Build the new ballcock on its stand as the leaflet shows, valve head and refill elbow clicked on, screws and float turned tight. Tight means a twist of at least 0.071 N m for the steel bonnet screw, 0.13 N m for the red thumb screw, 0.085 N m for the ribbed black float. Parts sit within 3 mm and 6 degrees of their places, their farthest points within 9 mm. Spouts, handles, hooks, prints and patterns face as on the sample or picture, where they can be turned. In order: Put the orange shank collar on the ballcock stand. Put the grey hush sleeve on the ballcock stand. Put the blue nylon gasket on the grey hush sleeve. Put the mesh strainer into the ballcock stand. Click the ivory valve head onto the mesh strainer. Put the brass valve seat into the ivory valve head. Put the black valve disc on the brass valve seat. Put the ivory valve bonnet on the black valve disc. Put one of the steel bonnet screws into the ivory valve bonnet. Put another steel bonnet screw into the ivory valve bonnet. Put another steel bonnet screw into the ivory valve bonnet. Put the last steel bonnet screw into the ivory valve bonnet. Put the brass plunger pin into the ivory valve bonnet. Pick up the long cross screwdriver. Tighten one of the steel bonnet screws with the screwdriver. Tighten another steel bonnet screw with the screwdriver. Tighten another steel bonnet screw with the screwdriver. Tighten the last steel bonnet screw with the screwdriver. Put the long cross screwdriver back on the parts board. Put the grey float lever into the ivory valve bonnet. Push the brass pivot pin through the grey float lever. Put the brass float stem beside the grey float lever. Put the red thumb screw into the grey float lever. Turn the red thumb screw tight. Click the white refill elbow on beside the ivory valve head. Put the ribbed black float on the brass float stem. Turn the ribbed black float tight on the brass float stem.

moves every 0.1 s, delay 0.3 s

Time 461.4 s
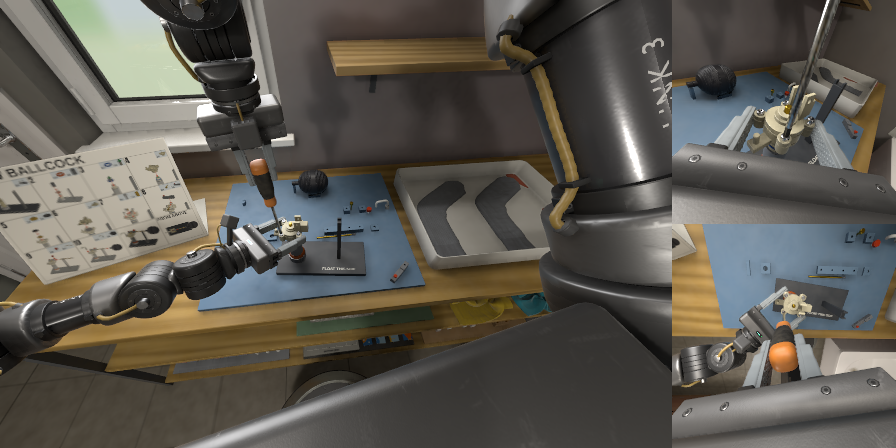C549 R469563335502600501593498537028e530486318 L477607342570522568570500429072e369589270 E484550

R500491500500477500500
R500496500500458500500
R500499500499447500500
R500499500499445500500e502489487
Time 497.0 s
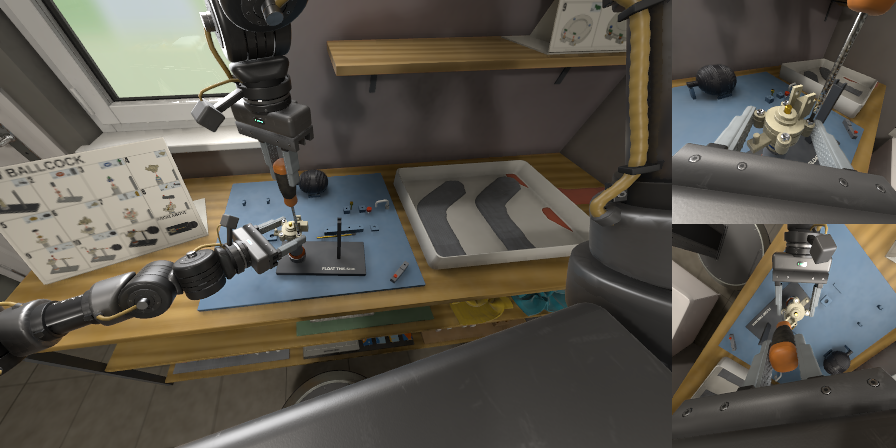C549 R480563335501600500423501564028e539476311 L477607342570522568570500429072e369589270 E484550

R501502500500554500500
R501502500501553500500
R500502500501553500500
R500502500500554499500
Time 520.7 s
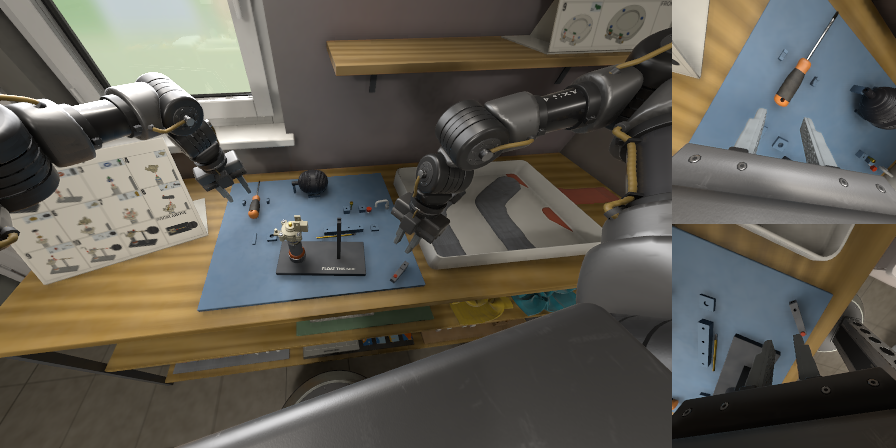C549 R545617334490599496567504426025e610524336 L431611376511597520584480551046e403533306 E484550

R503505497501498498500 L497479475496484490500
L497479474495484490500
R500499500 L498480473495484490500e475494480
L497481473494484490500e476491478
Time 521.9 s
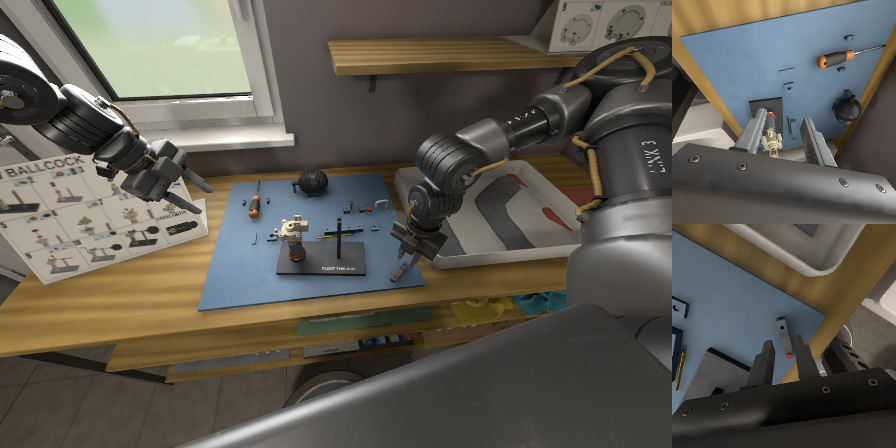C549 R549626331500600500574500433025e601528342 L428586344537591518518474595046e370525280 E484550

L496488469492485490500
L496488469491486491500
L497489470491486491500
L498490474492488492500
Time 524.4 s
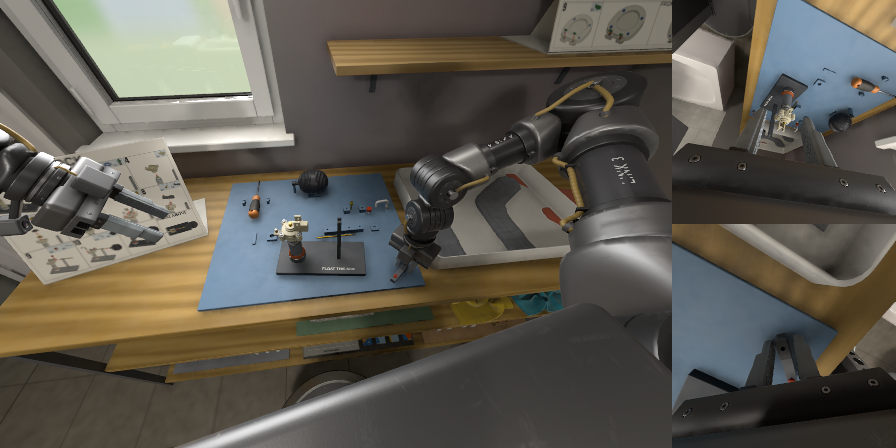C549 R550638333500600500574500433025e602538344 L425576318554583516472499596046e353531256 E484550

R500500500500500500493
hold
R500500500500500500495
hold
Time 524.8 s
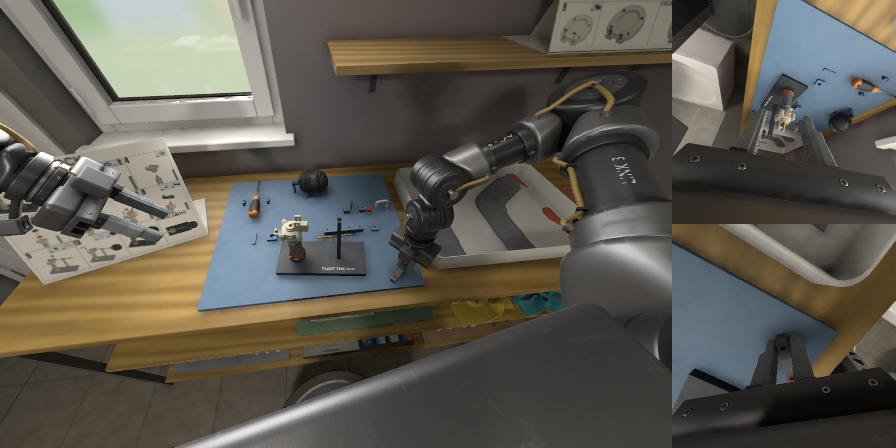C549 R550638333500600500574500433014e602538343 L425576318554583516472499596046e353531256 E484550

R500500500500500500495
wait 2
R500489499
R498478499500501500500
R492469495500504500500e492473498
R484466490500509499500e480468501
R472464488500513499500e469465504
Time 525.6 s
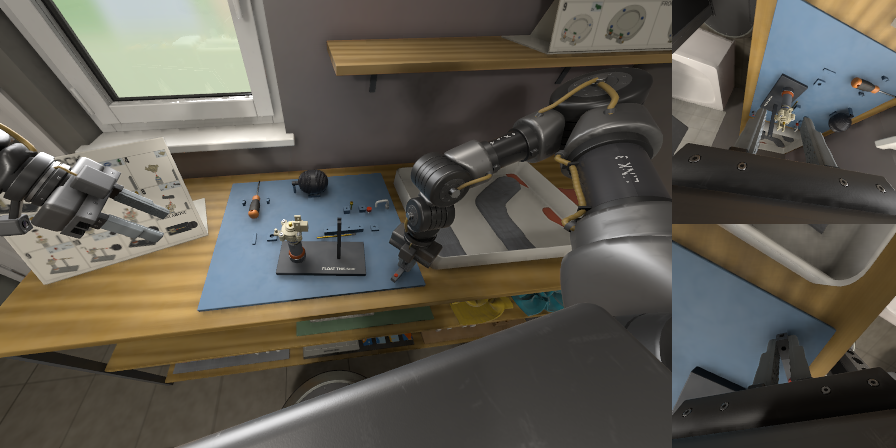C549 R550635332500600500574500433013e602537343 L425576318554583516472499596046e353531255 E484550

R463462488500516500500e462464503
R458462491500517500500e460463501
R457464494499517500500e460466497
R455465498499517500500e461468494
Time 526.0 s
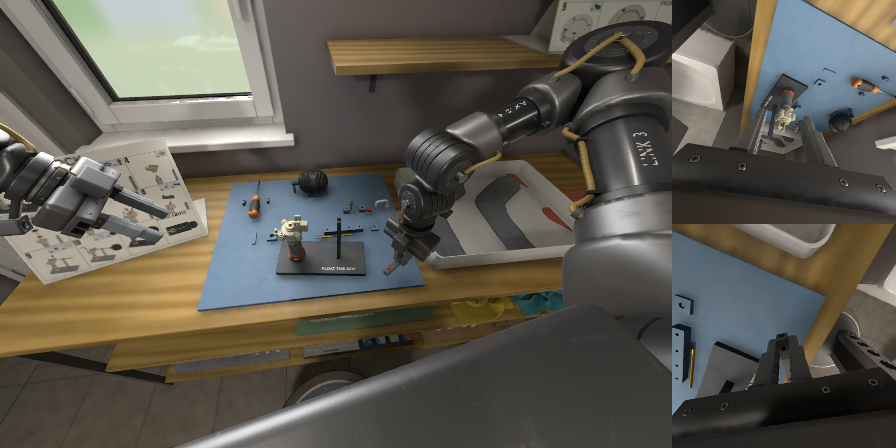C549 R542621329500600500564500423013e595525343 L425576318554583516472499596046e353532256 E484550

R453467501500517501500e462472493
R452469505500517501500e463476492
R452470508500517500500
R452473511500517500500
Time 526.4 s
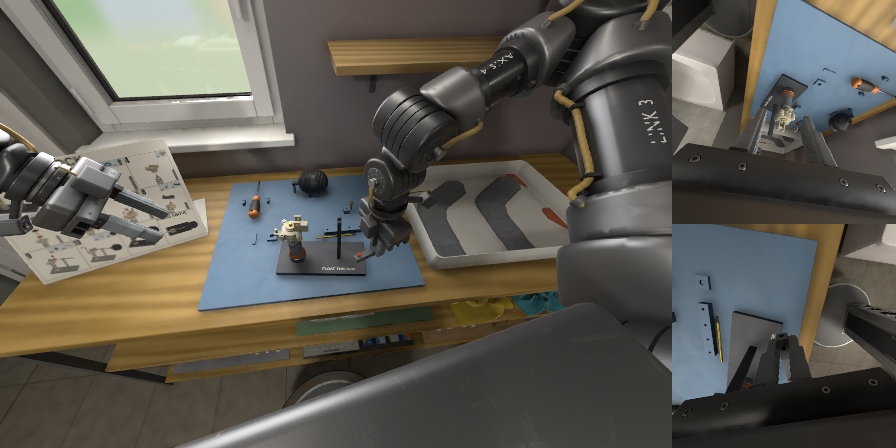C549 R524606327501600500543500410013e578510342 L425576318554583516472499596046e353531256 E484550

R452476514500517500500
R453482520500517501500
R456488524501516501500
R469499521501512500500
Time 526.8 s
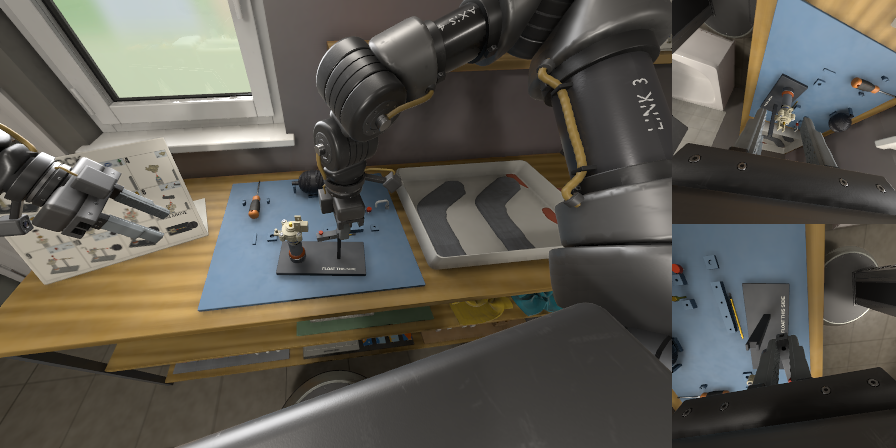C549 R501593331501600500517499401013e558501338 L425576318554583516472499596046e353531256 E484550

R483508515501507500500
R494509509500503501500
R499504504500501501500
hold
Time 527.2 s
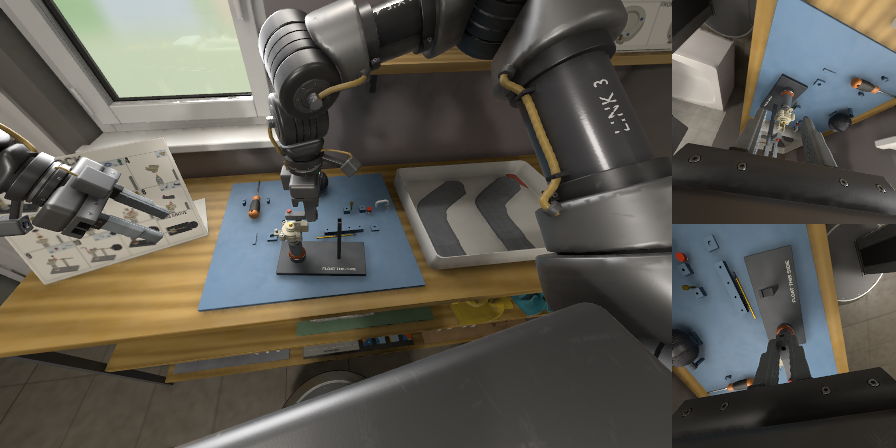C549 R488591338501600500500500400013e548501337 L425576318554583516472499596046e354531256 E484550

R500500500
hold
hold
hold
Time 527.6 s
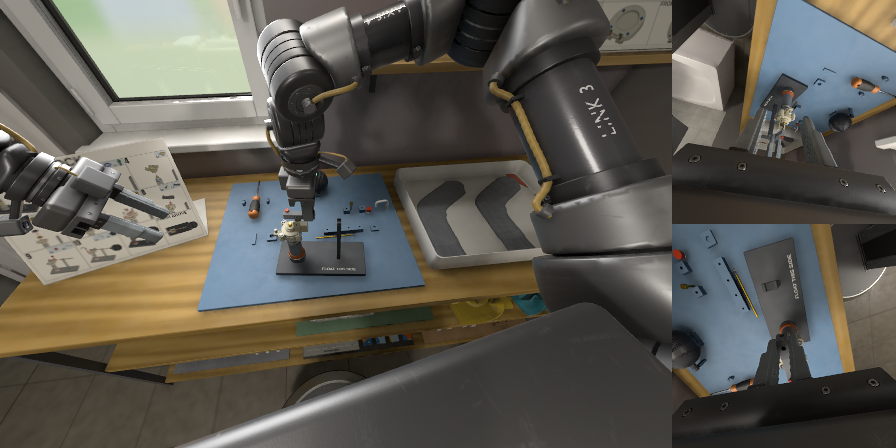C549 R487593340500600500498500400013e546503338 L425576318554583516472499596046e353531256 E484550

hold
hold
R500501499
R500503500500499500500
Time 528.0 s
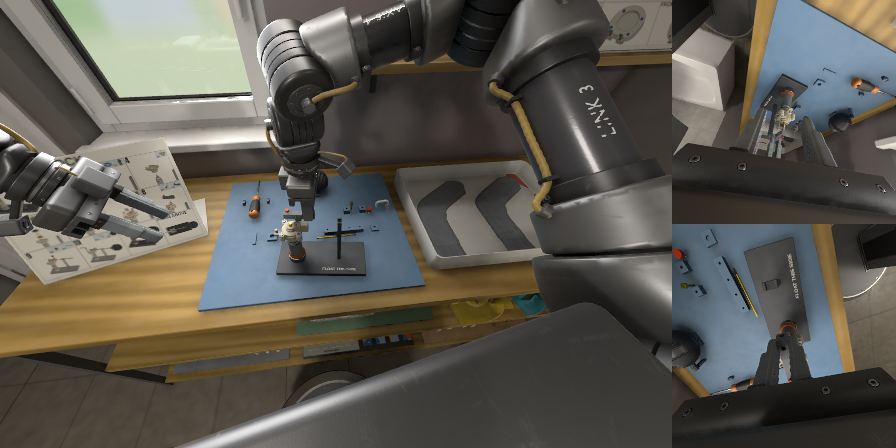C549 R487593340500600500498500400013e546503338 L425576318554583516472499596046e353531255 E484550

R501505500500498500500
R501505500500498500500
R501505500e499500500
R500506500
R500506500
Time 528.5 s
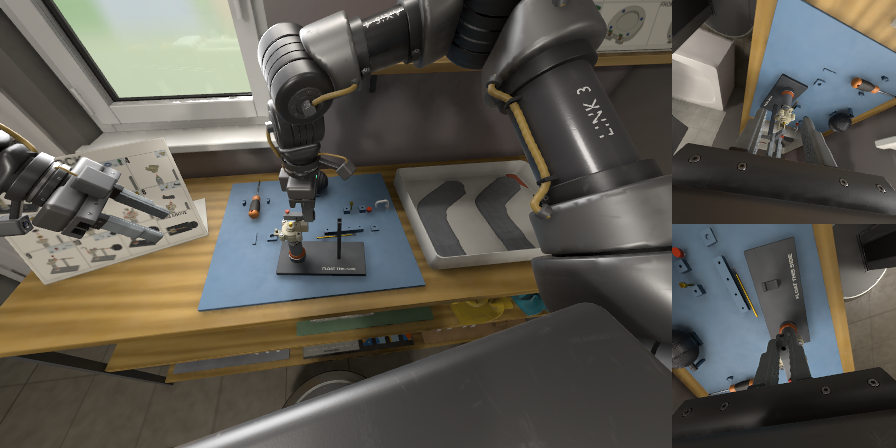C549 R487594340500600500500500400013e546504338 L425576318554583516472499596046e353531256 E484550

R500506500
R500506500
R500506500
R500505500
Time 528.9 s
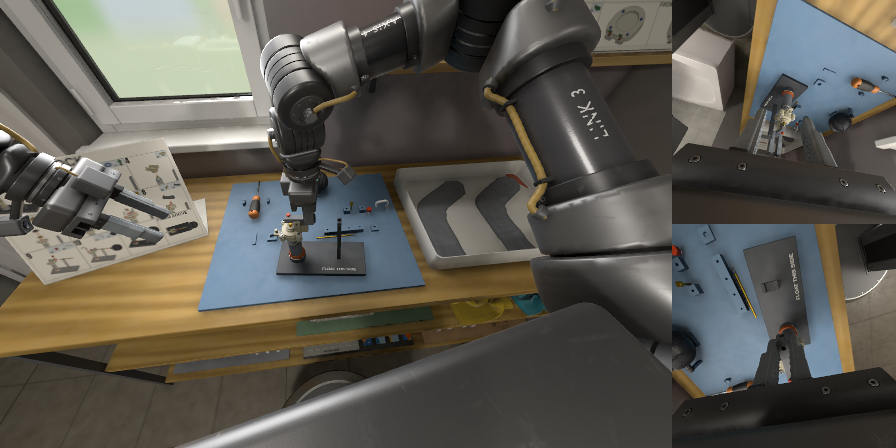C549 R487597340500600500501500400013e545505339 L425576318554583516472499596046e353531256 E484550

R500500500
hold
hold
hold
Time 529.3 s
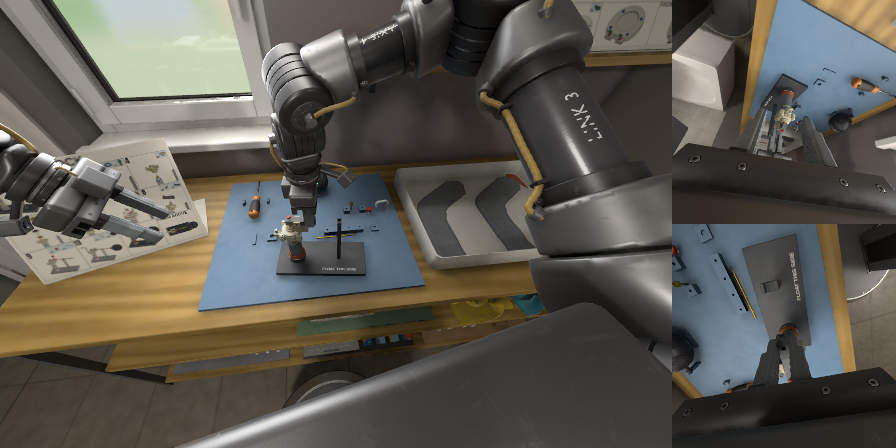C549 R487599340500600500501500400013e545506339 L425576318554583516472499596046e353532256 E484550

hold
hold
R500500500500500500510
R500500499500500500507
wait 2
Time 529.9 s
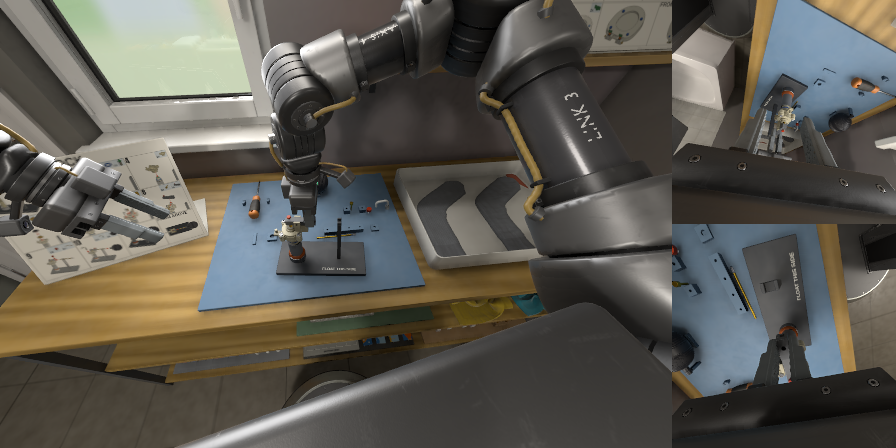C549 R487598340500600500501500400013e545506339 L425576318554583516472499596046e353532256 E484550

hold
hold
R501487500500500500504
R502476502501500501500
R507476510503502504500
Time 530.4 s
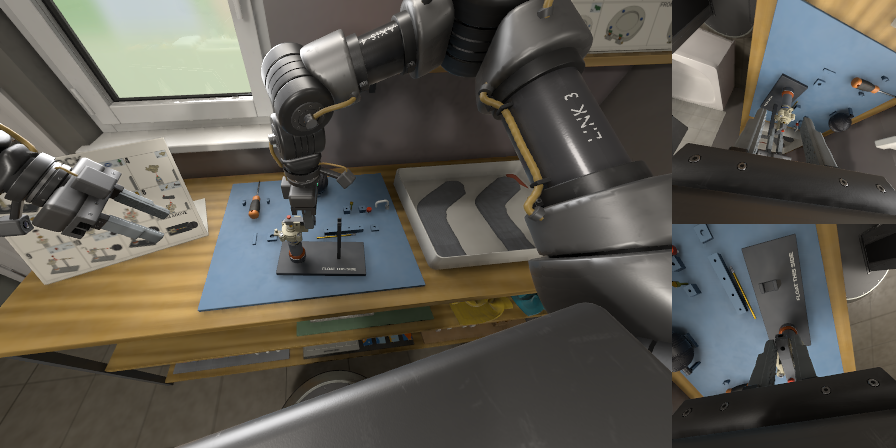C549 R487598340500600500501500400020e545506339 L425576318554583516472499596046e353531256 E484550

R515485519504505508500
R521498527505507512500
R524509531506508515500
R524515532506509515500
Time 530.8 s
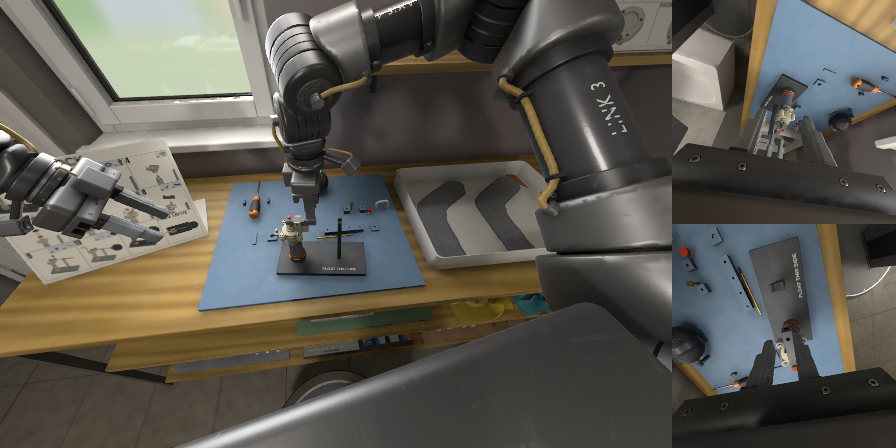C549 R489591343497600503499503400024e549502338 L425576318554583516472499596046e354532256 E484550

R523517531506509515500e554524507
R522519529506508515500e553527504
R521520528506508516500e553532502
R521522528505508516500
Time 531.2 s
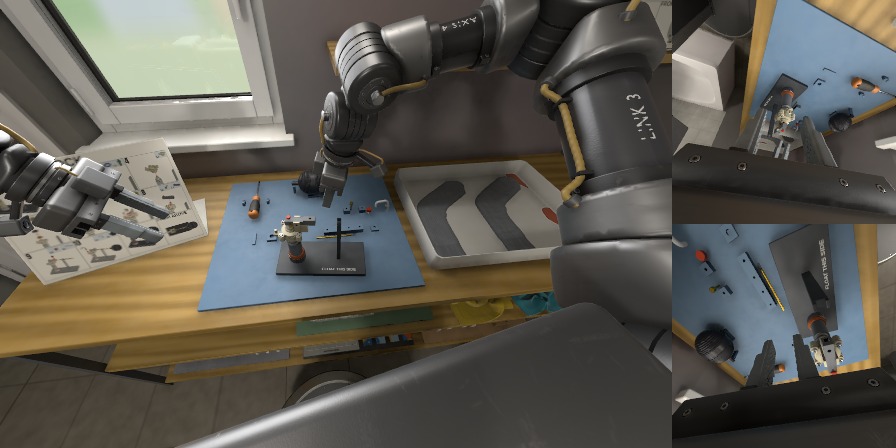C549 R498594355477597512486509401024e570508342 L425576318554583516472499596046e353532255 E484550

R520522528505507516500
R520523527504507517500
R520523526504507517500
R519524525504507517500
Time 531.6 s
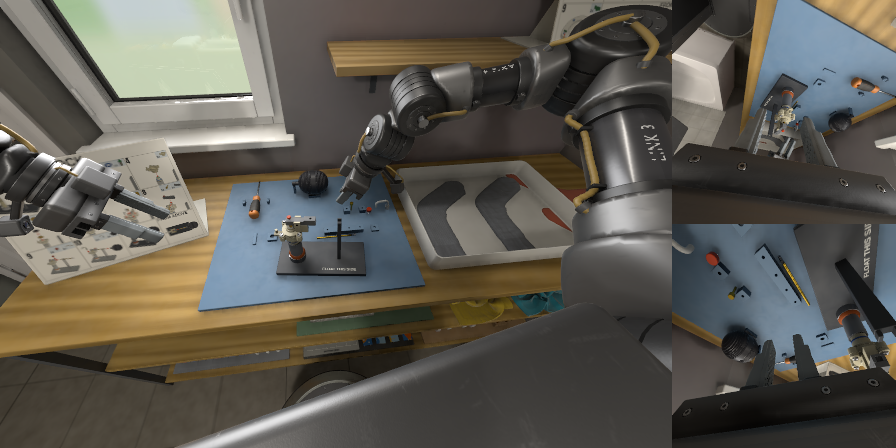C549 R507603367458588522472511405024e591521343 L425576318554583516472499596046e353532256 E484550

R518526525503507517500
R517528524503506518500
R515528522503505517500e522536486
R508526518502504514500
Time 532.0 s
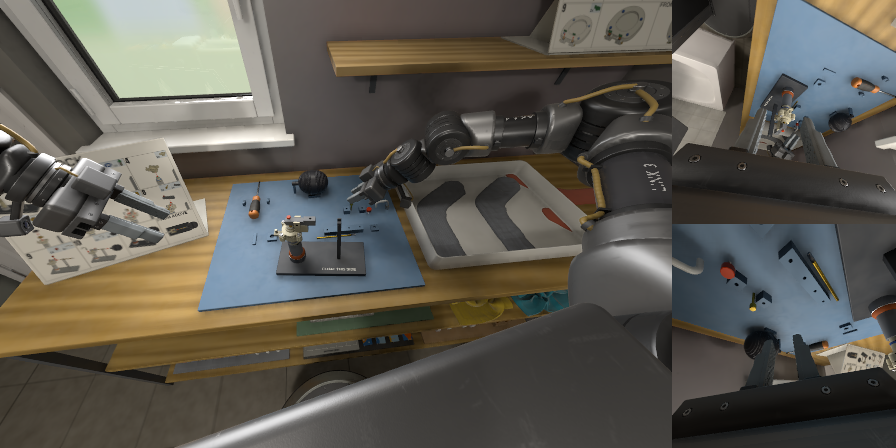C549 R516615380440573533459507409024e614544338 L425576318554583516472499596046e353532256 E484550

R500522514501503510500
R497513508501502506500
hold
R499500500
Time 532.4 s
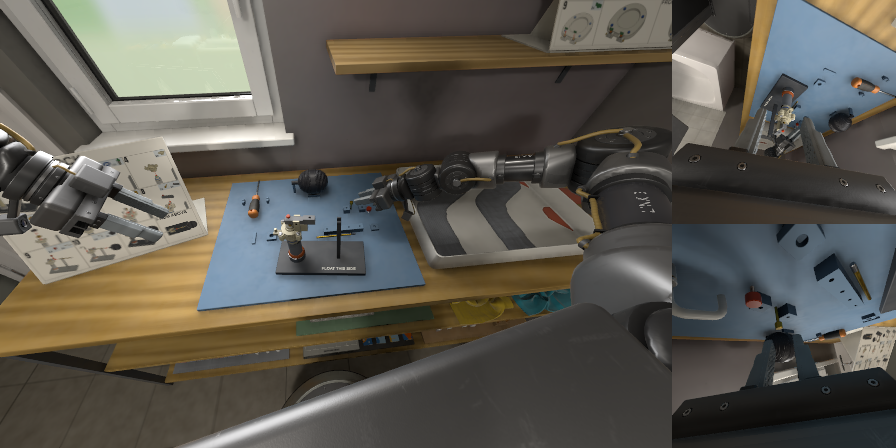C549 R520623387430560538453501412024e619553334 L425575318554583516472499596046e353531255 E484550

hold
hold
hold
hold
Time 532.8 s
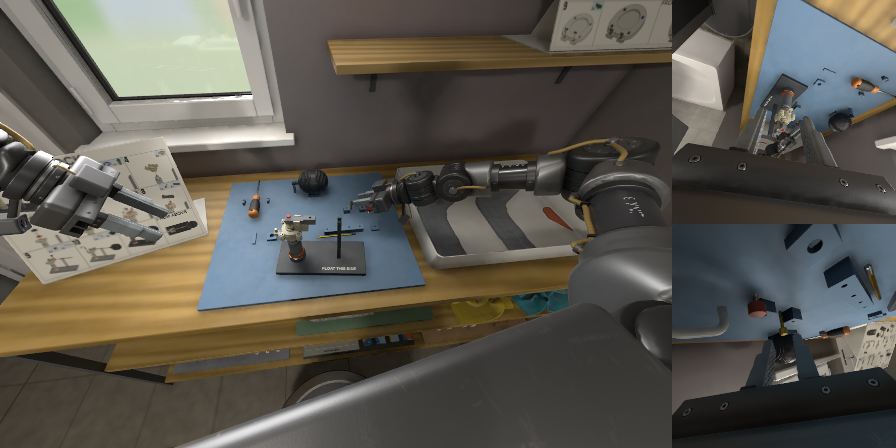C549 R519626388428557540452500412024e619557334 L425575318554583516472499596046e353531256 E484550

hold
R499499500
R499499500
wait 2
R495503502
R491507504
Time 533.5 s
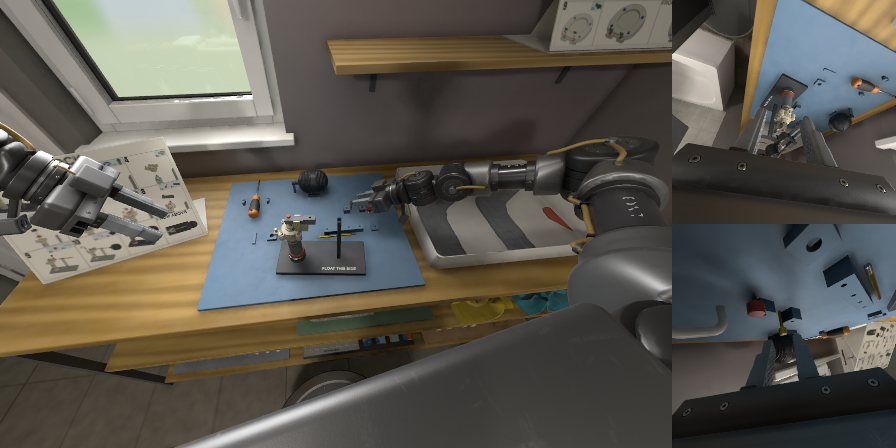C549 R519626388428557540452500412024e619557334 L425575318554583516472499596046e353531256 E484550

R490508505
R492507505
R493505504
R495504503
hold
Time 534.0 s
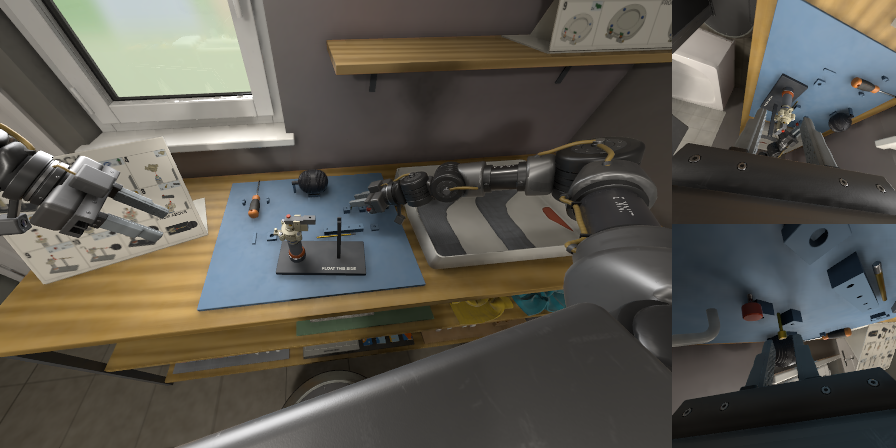C549 R516628390428557539452500412024e616559336 L425575318554583516472499596046e353531256 E484550

hold
hold
hold
hold
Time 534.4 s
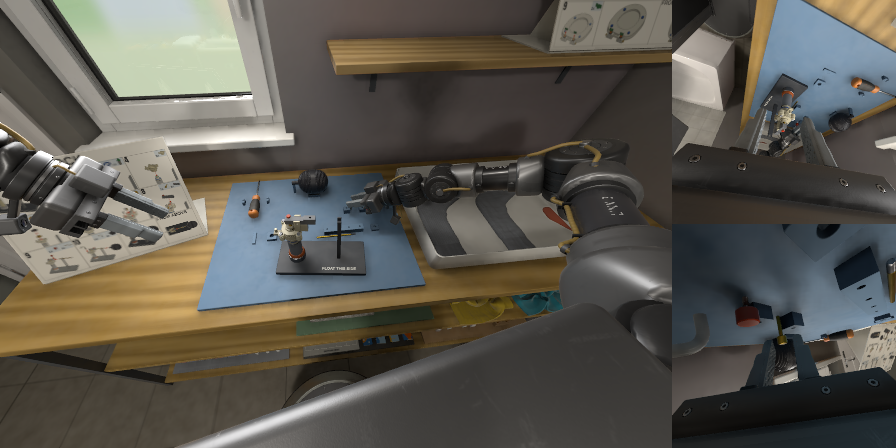C549 R514630391428557539452500412024e613560338 L425575318554583516472499596046e353531256 E484550

R501500500
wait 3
R500500500500500500493
hold
hold
R500500499500500500493
R500499499500500500493
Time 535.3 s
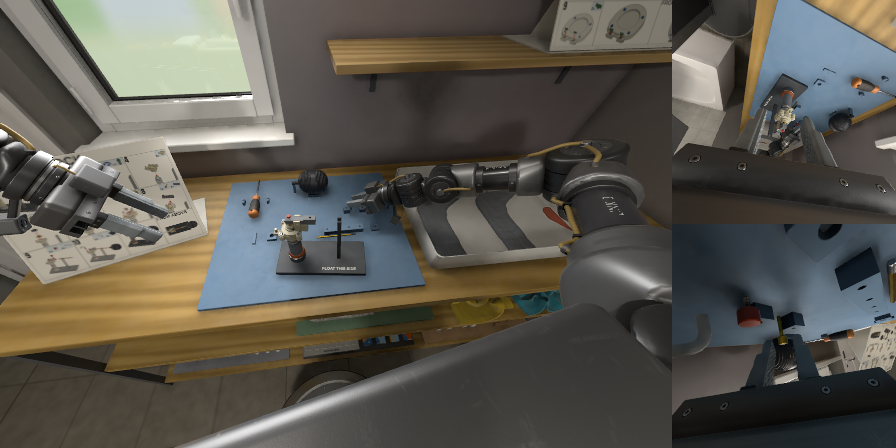C549 R514630391428557540452500412024e614560337 L425575318554583516472499596046e353531256 E484550

R500499500500500500495
hold
R500500500500500500496
hold
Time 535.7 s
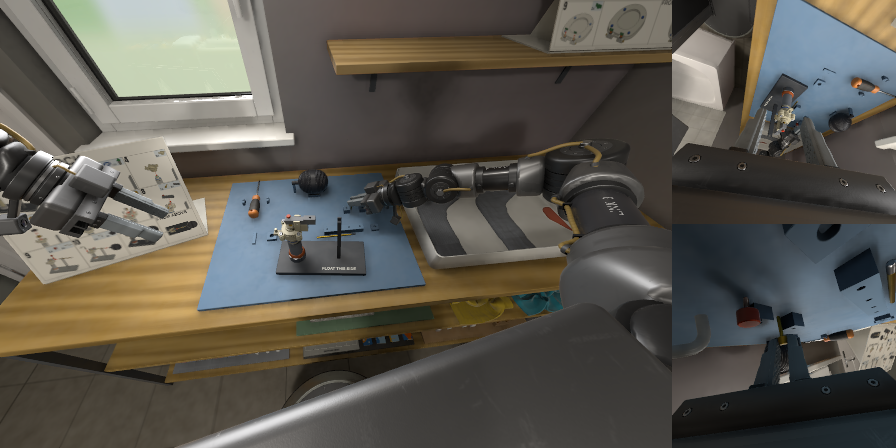C549 R514630391428557540452500412011e614560337 L425575318554583516472499596046e353531256 E484550

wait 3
R500489500
R500479499500499499500
R501472496503497496500
R502473492507495492500
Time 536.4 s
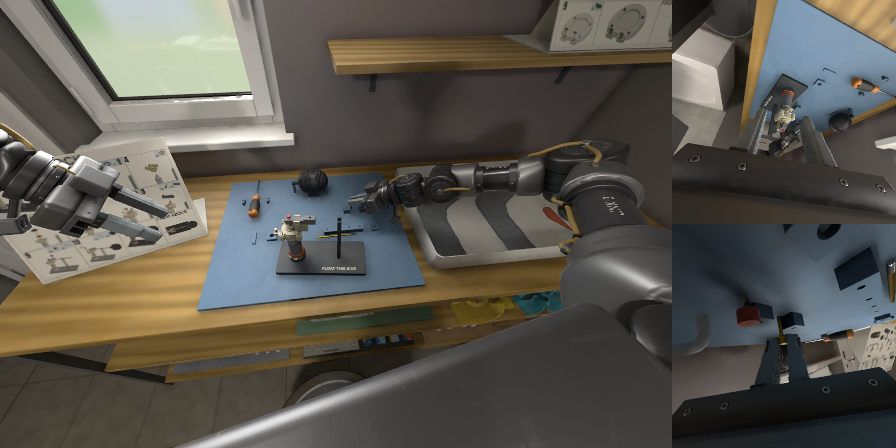C549 R514630391428557540452500412010e614560337 L425575318554583516472499596046e353531256 E484550

R502474489510494489500e503476499
R502475487511492488500e501474500
R501476485511491487500
R500477484512491486500
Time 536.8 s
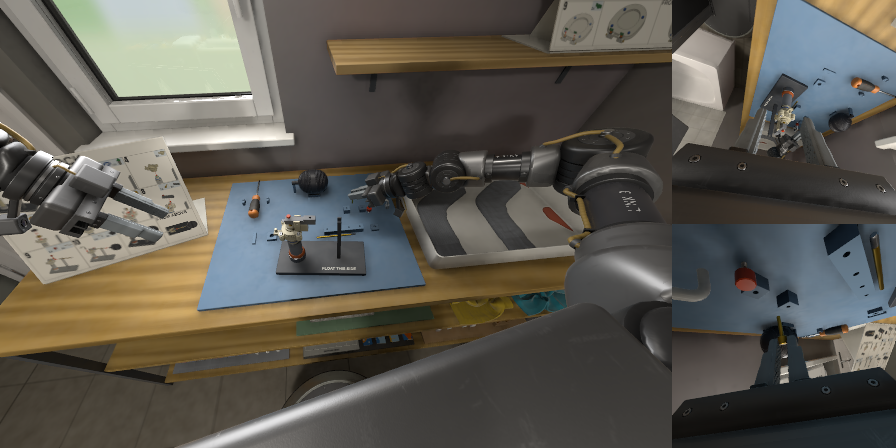C549 R515620389430559540455507411010e616554337 L425575318554583516472499596046e353531256 E484550

R499478483512491486500
R498478482511491486500
R497479481510491485500
R496480481510491485500
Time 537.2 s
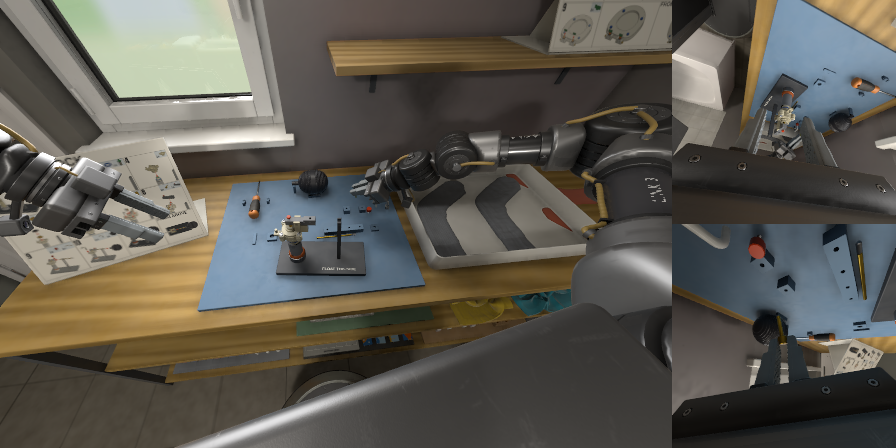C549 R515611383436564542469529409010e616544336 L425576318554583516472499596046e353531256 E484550

R494480480510490485500e483467504
R493482479510490486500
R493482479509489486500
R493484478509489485500
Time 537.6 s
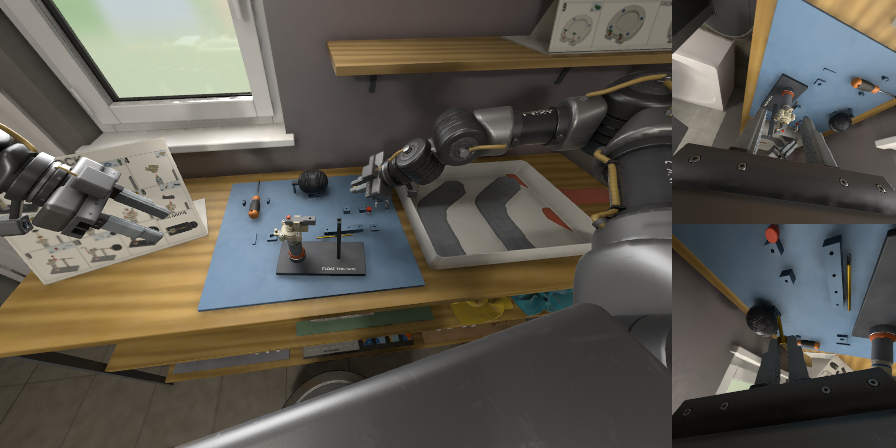C549 R514602376444570545489547413010e612534337 L425576318554583516472499596046e353531256 E484550

R491485478508490485500
R490486477508490485500
R489487477508489485500
R489488477508489485500
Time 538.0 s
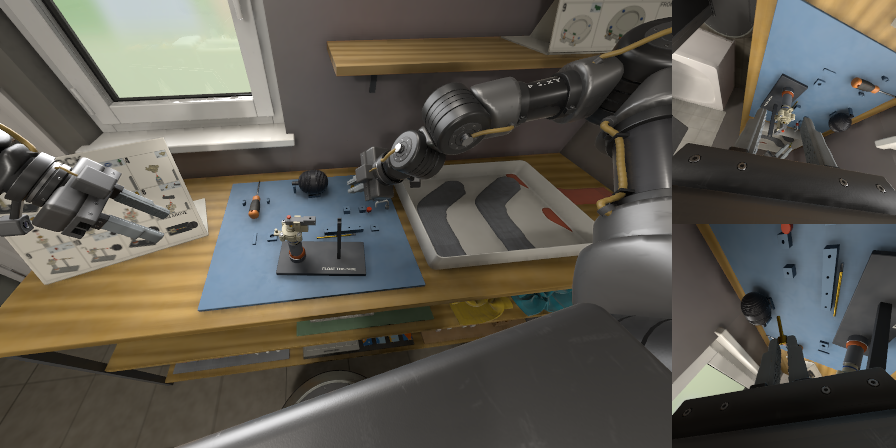C549 R512595367452574547513559420010e603521339 L425576318554583516472499596046e353531256 E484550

R489489477507489485500e454464493
R488490476507489485500e452465490
R487492476507489485500e450468487
R486494476506489485500e450472486
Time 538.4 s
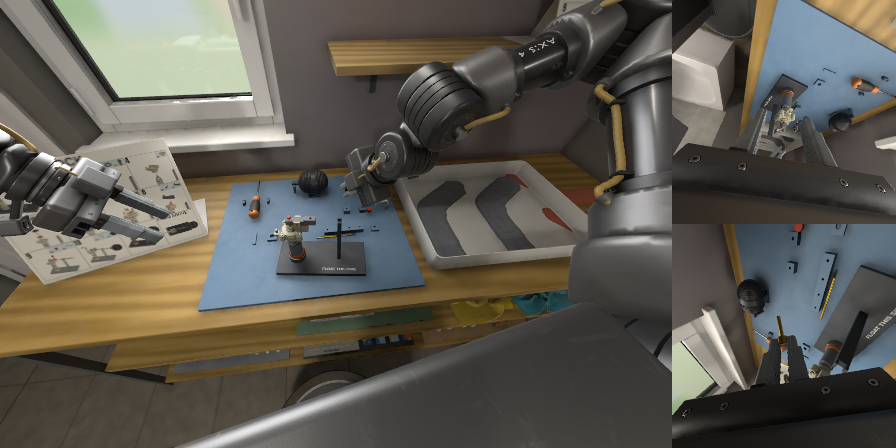C549 R507589356462578550540562433010e582503338 L425576318554583516472499596046e353531256 E484550

R485495476505488484500
R485497477505488485500
R484499477505488485500
R483501477505489485500
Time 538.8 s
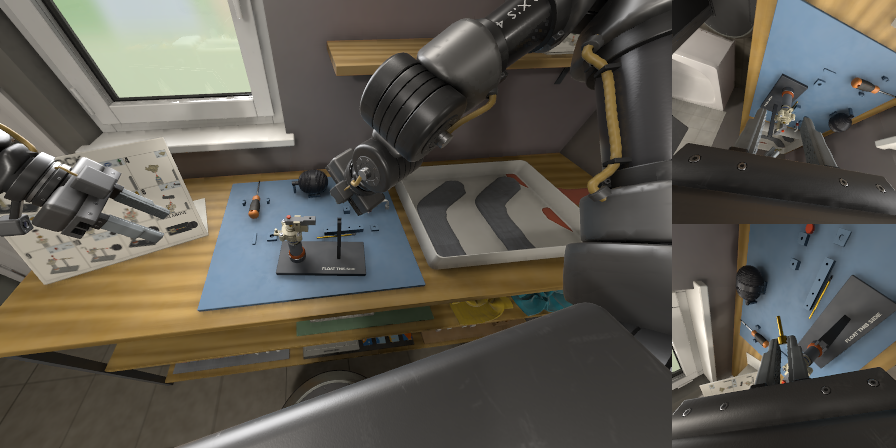C549 R502586348470580552560558445010e567494334 L425576318554583516472499596046e353531256 E484550

R483503478504489484500
R482505479504488484500
R483508481504488485500
R483511482503488485500
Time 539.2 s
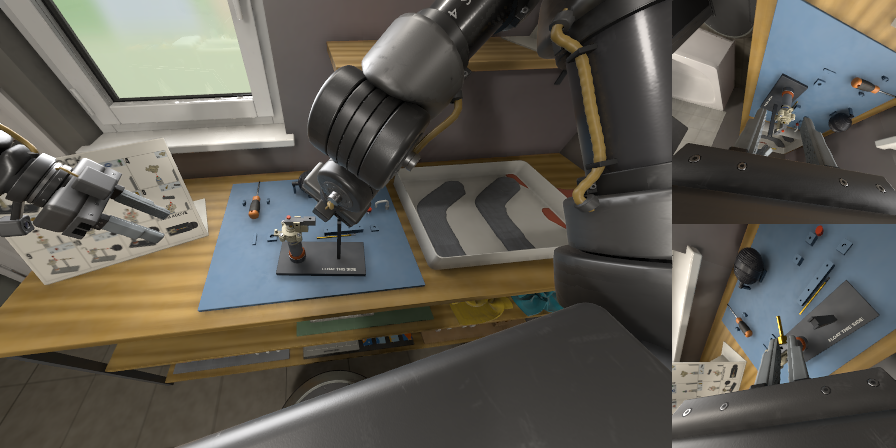C549 R496585338479582553580546461010e546487326 L425576318554583516472499596046e353532256 E484550

R483515484503488484500
R483517487503488484500e459511482
R483519489502488485500
R485519492501489486500e469520493
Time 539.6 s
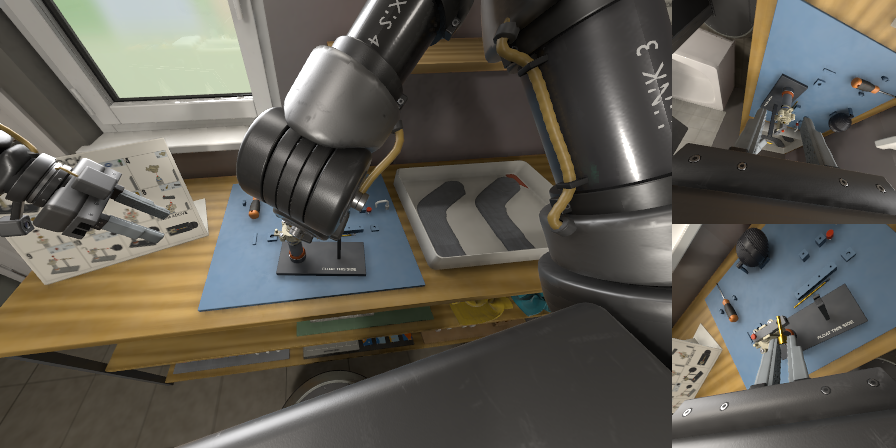C549 R489589330488583555594528478010e528487318 L425576318554583516472499596046e353532256 E484550

R490516500501492489500e480519501
R495510507501495493500e490513504
R498505507500497497500
hold
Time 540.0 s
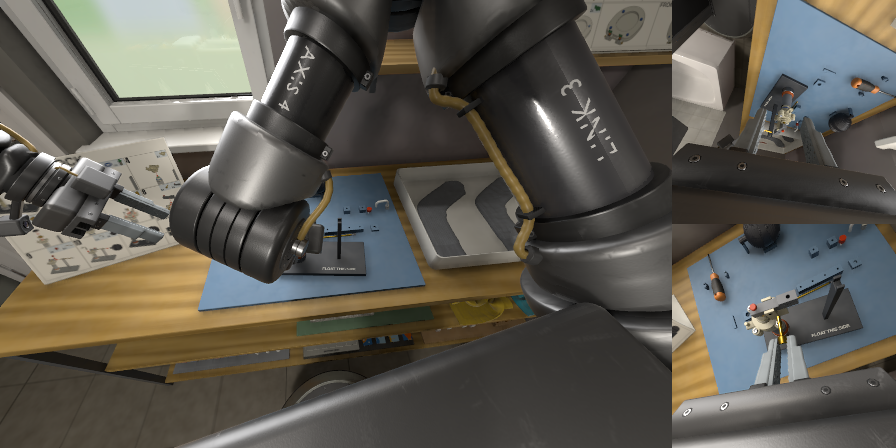C549 R482596325497582557600507495010e512493312 L425576318554583516472499596046e353531256 E484550

R500500501
hold
hold
hold
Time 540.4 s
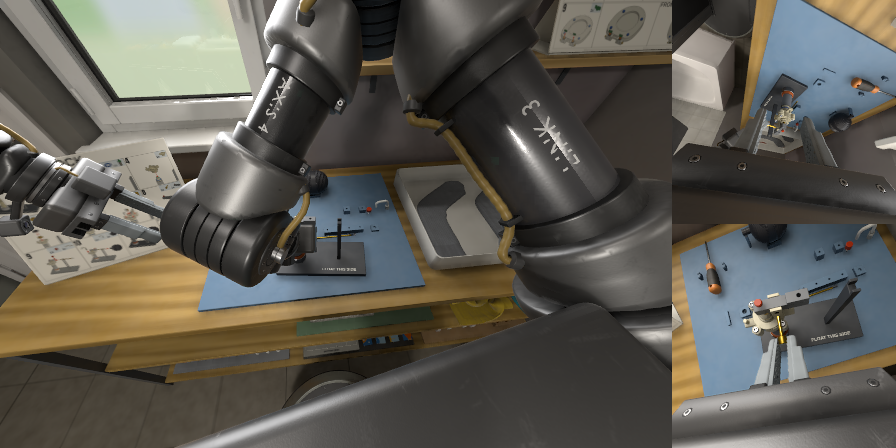C549 R480599327500582557600500500010e510496313 L425576318554583516472499596046e353532255 E484550

hold
R500500500
R500501501
R500501502
R500500502
R500500503
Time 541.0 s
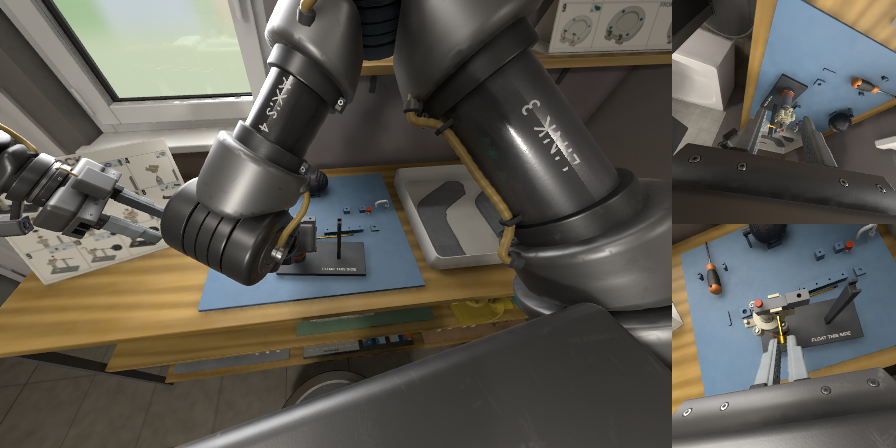C549 R480599327500582557600500500010e510496314 L425576318554583516472499596046e353532256 E484550

R500500504
R500500505
R501499506
R501500508
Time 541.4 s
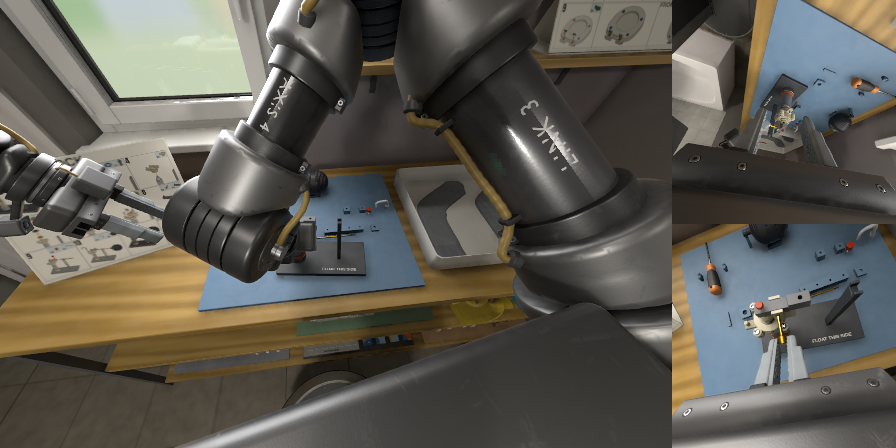C549 R480599328500582557600500500010e510497314 L425576318554583516472499596046e353532256 E484550

R500500499
hold
hold
hold
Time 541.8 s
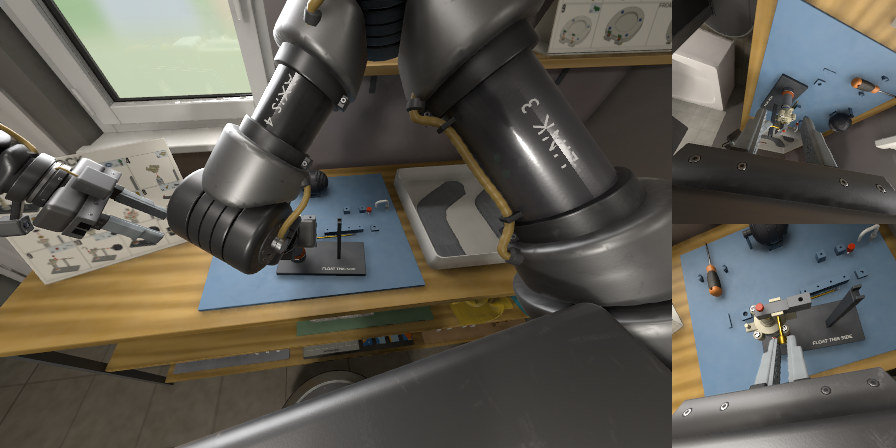C549 R480599330500582557600500500010e512497316 L425576318554583517472499596046e353532256 E484550

hold
hold
R501500499500499500500
hold
hold
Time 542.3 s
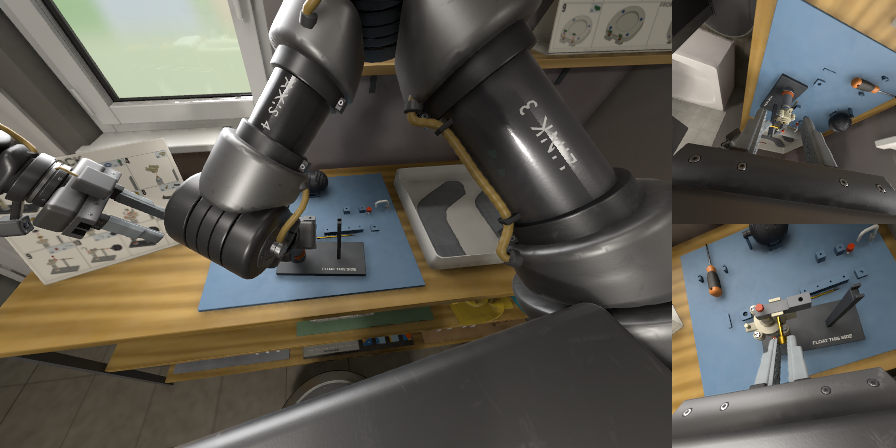C549 R480599329500582557600500500010e510497315 L425576318554583516472499596046e353532256 E484550

R501499499499498500500
R501499499498497500500
R500499501
R500499504
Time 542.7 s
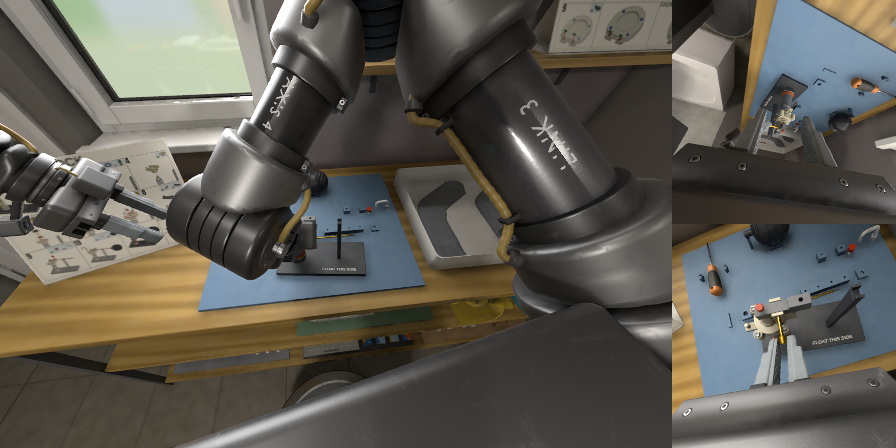C549 R480599329499582557600500501010e511497315 L425576318554583516472499596046e353532256 E484550

R500499506
R500500507
R500500501500500500500
hold
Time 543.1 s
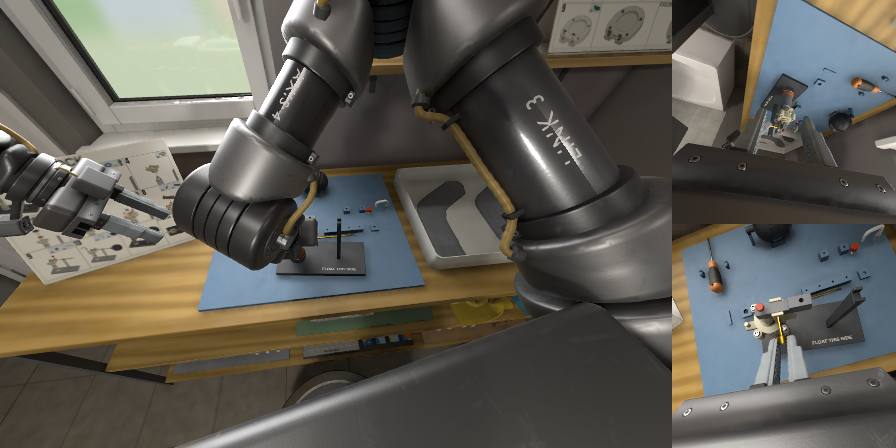C549 R480599330498583555600500504010e513497317 L425576318554583516472499596046e353532256 E484550

hold
hold
hold
hold
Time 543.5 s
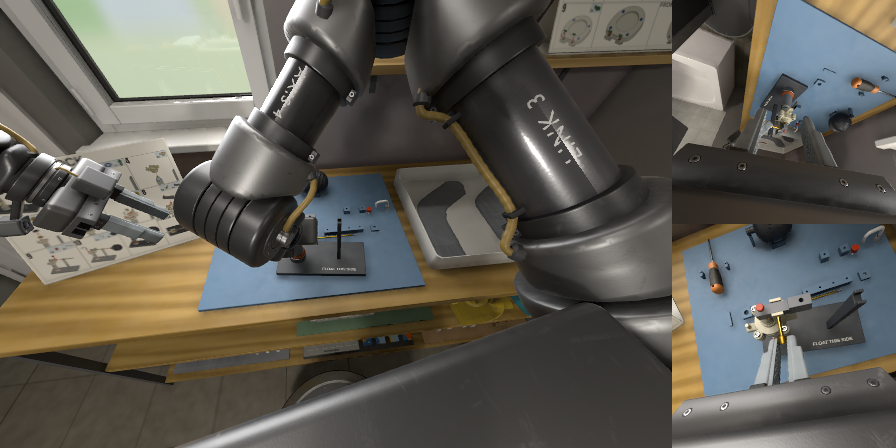C549 R480599330498583555600500504010e513497317 L425576318554583516472499596046e353532255 E484550

hold
R501500499501500500500
hold
R500499499498500500500
R500498499495500500500
R500498500495499500500
R500499502
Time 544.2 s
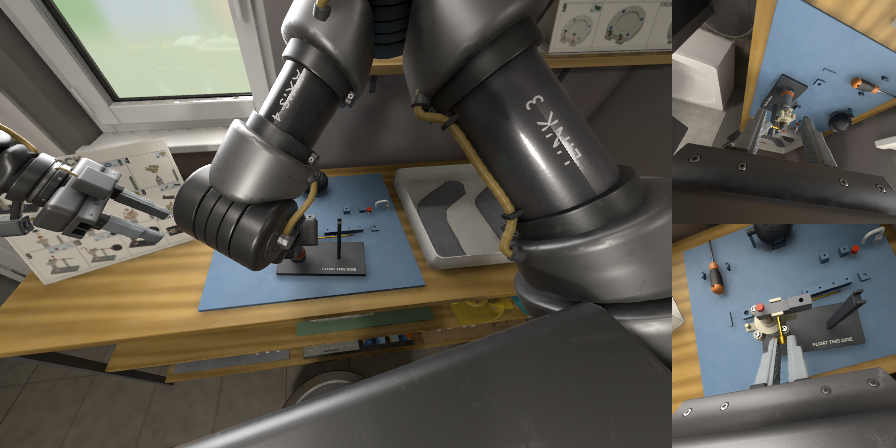C549 R480599330497583556600500504010e513497316 L425576318554583516472499596046e353532255 E484550

R500499504
R500500506
R500500500500500500500
hold
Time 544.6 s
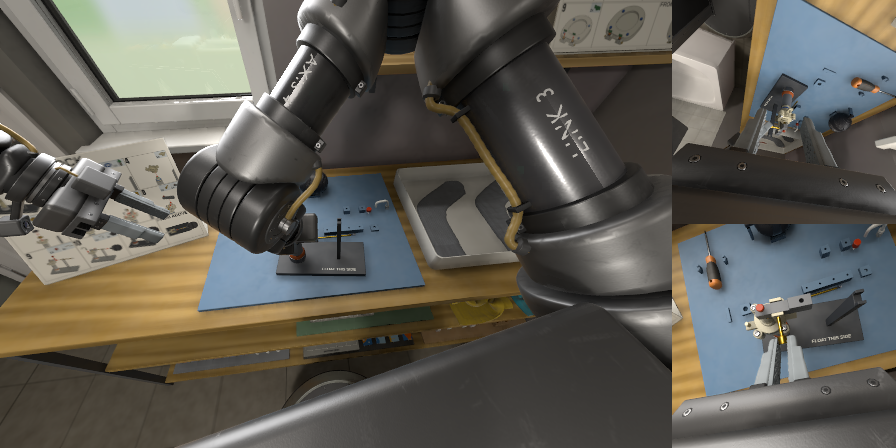C549 R480598330497586551600500505010e516496319 L425576318554583516472499596046e353532256 E484550

hold
hold
hold
hold
